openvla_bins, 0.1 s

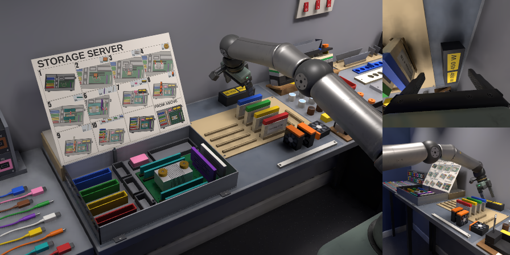R 175 -146 1555, 20 52 83, -61 -59 52, 108. Camera 825, 4 -82 -57

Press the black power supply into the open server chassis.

129 131 132 128 128 128 251
